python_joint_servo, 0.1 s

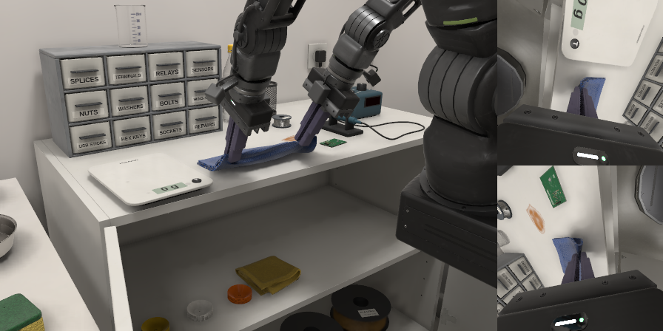R joints -41 36 3 116 -63 29 3, 462 126 850, 43 18 -88, -90 0 -44, 7. L joints 76 3 57 134 -27 16 -91, 463 308 850, 44 -7 -90, 90 0 44, 5. Torso joints 486. Camera -247 758 1130, 77 -53 -34, -57 -82 0
right.servo_j([-0.714, 0.628, 0.060, 2.023, -1.097, 0.503, 0.049])
right.gripper.move(0.007)
left.servo_j([1.331, 0.057, 1.002, 2.340, -0.469, 0.278, -1.590])
left.gripper.move(0.005)
torso.move(0.486)

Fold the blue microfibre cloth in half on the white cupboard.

right.servo_j([-0.825, 0.649, -0.027, 2.098, -1.246, 0.448, 0.267])
right.gripper.move(0.006)
left.servo_j([1.345, 0.047, 0.960, 2.427, -0.514, 0.163, -1.584])
left.gripper.move(0.000)
